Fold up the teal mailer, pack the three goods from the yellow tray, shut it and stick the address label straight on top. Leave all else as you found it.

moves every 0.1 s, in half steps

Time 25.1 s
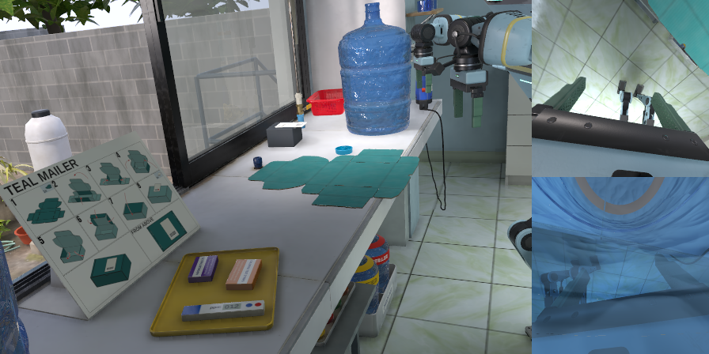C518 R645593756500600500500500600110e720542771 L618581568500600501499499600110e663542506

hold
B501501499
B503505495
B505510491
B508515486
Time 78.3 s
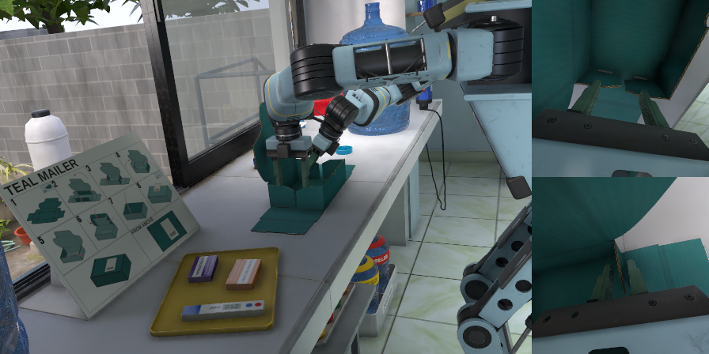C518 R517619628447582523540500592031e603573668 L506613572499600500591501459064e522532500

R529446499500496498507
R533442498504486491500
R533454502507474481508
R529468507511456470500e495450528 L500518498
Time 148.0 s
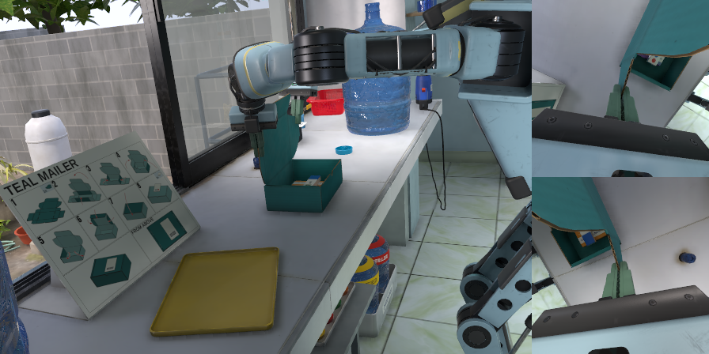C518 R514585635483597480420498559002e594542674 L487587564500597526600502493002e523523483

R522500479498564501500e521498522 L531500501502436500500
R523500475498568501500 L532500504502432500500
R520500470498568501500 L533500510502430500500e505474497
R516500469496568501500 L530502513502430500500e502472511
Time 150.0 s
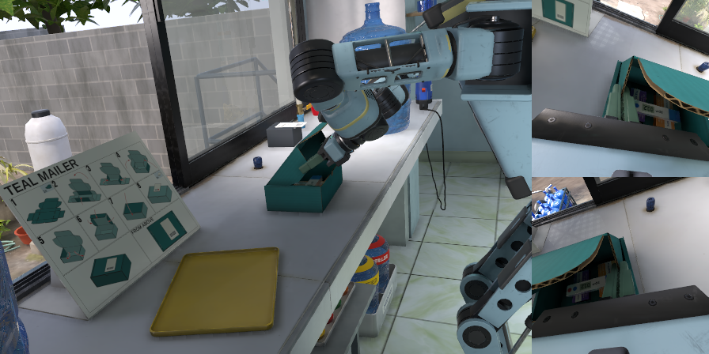C518 R531600616420551533540505591002e598559671 L513602568419551528530495595002e522530497

R513528491508498525500 L513530499507502529500e505578514
L506512501
R499500494500496498500
hold
hold
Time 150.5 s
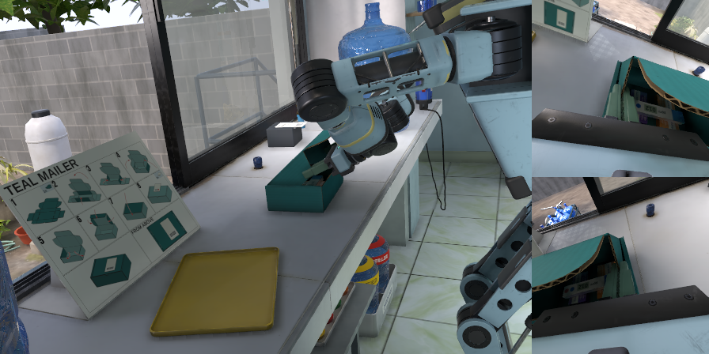C518 R532603616417544534540506591002e599563670 L514605568415544530530494595002e522540498

L501504502498500501520
hold
hold
L498500501
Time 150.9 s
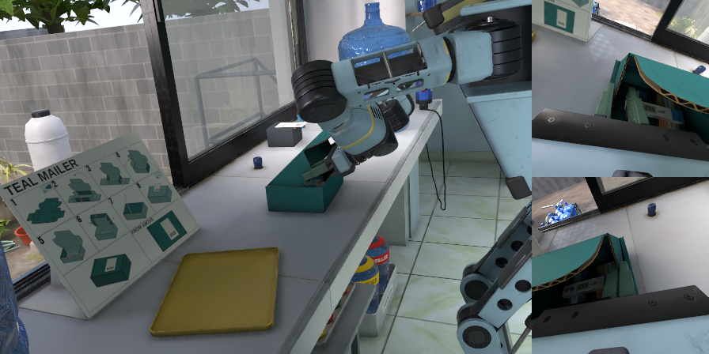C518 R532602615417544533539505592002e599563670 L515605568415544529530495595022e522541498

L514486491496504499500e501504480
L542462473492508498500e502500466
L542448455488506489500
L516446442484504473500
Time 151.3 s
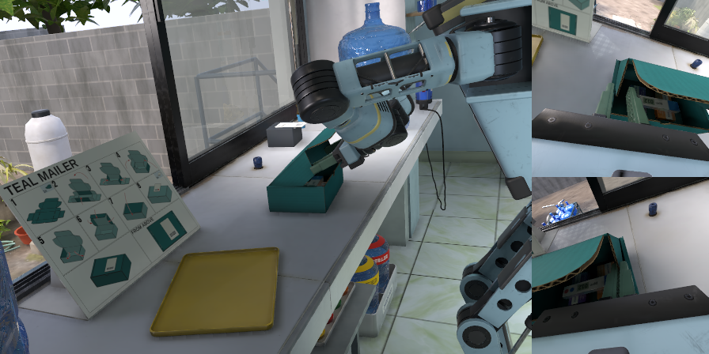C518 R532602615416544532539506592002e599563670 L521598563418549530534499594022e522538491

L489444450483502461500
L479438474482500455500e521442413
L481436502483498453503e515462446
L486442525485500453500
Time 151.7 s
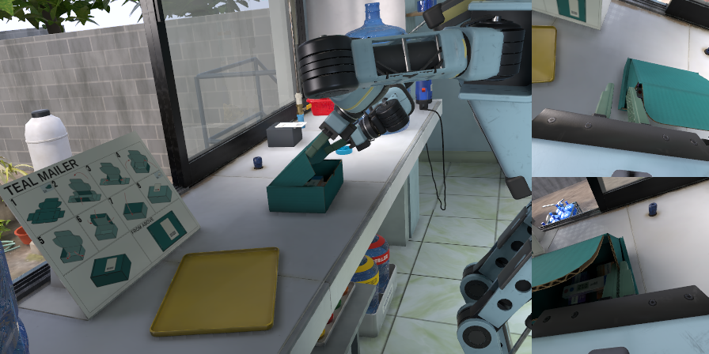C518 R532602615416544533539505592002e599563670 L518585556438575522534501594025e525525474

L496452550484500455507
L508472576485500459500
L517494593488500464506
L521508593489500469500e489498606
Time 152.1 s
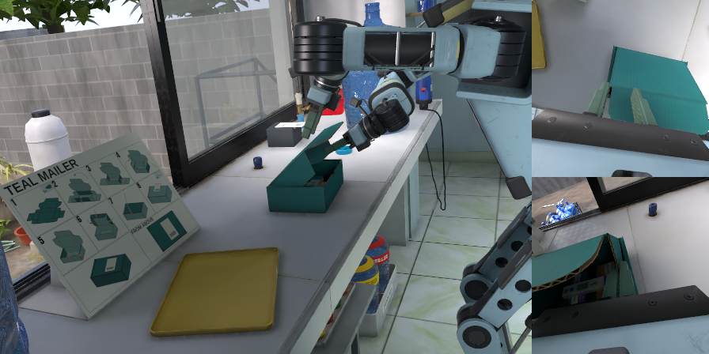C518 R532602615416544533539505592002e599563670 L519579572464592513535500594038e523519489

R500502500500500500520 L523514582490498475500e495504598
L523526551494500484500e498510559
R508494500 L518534521498500491500e498518524
R539468493505496497500 L507520504
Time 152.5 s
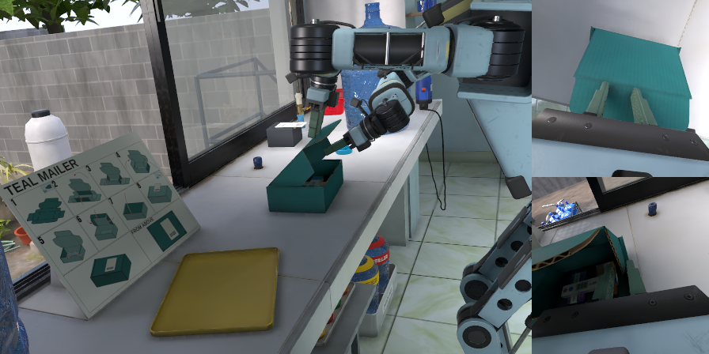C518 R533602615416544532538505592022e599563670 L524583584477597508535501594038e522521503

R562450501505492487500 L502508500500500500503
R555450528498492473500e527448550 L500502500500500500503
R533462549495486462514 L504506499500500500503
R510480546500470457500 L514522495
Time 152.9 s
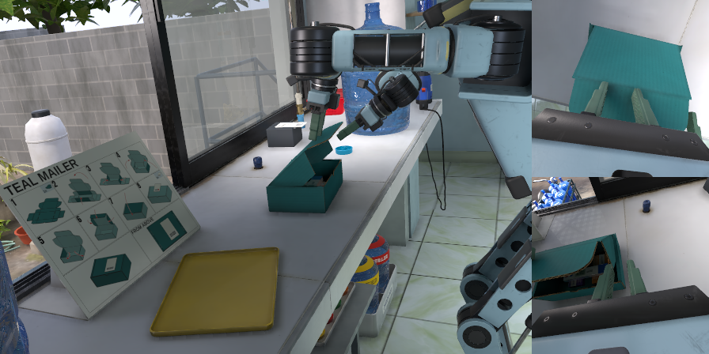C518 R543593618422555528533500594023e605553680 L524584584477597508535500594041e522522504

R493500535504452458522 L522538493
R483510527507440461500 L523544491
R478514521509434463518 L520538493
R475518517508434469500e515446514 L512522495
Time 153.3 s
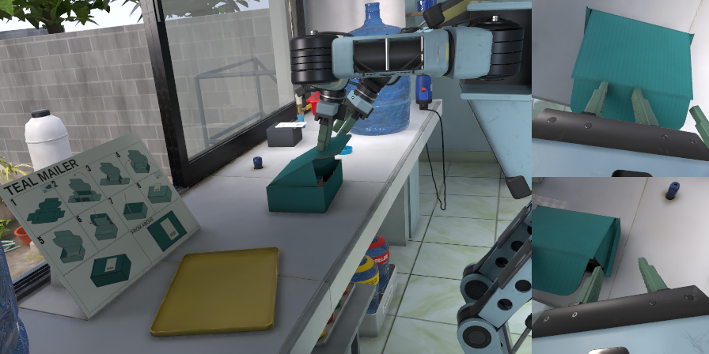C518 R541594626440580501488489599066e615540689 L529593582477597508535500594041e522526504

R475518510507434473517e495444503
R474518504505436479500e483454494
R472516497502440484500e473472485
R469520492501440488516
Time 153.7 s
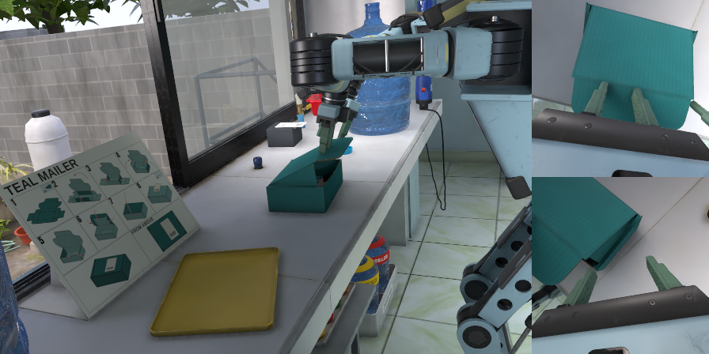C518 R535598627460589480442492581083e612530688 L530593582477597508535500594041e522527504

R468524486498438491500
R469524484498438493512
R471528485497444495500
R477532486497452495500
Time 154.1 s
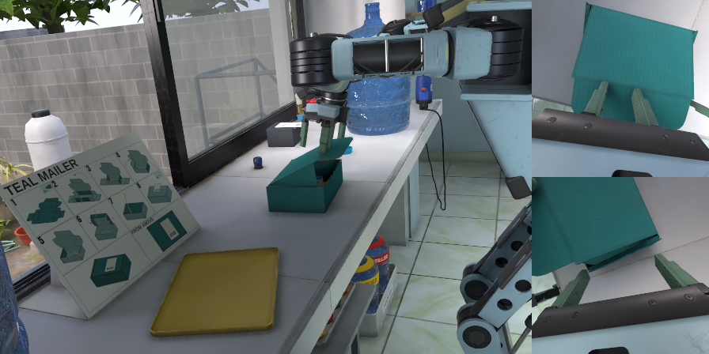C518 R529603624476591465415498552109e604535683 L530593582477597508535500594041e522527504

R487538493499470498500
R495538497500486500500 L495496503
R498526500 L475464510
L455430516500500500505
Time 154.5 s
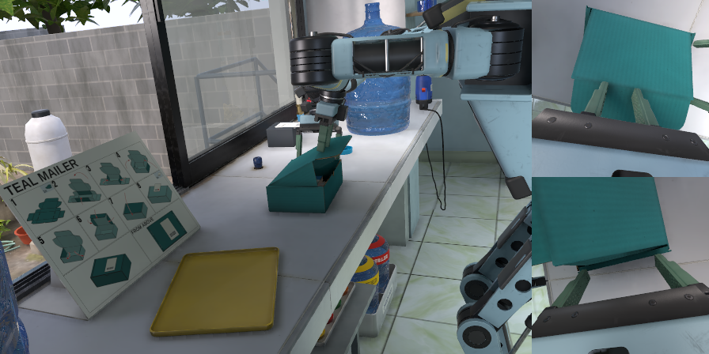C518 R526611622486591460406500534109e600541679 L527590583477597508535500594041e522525504

L459420515501500504500e504452499
L480428507502500509520
L520440493506500518500
L558456481510500527525
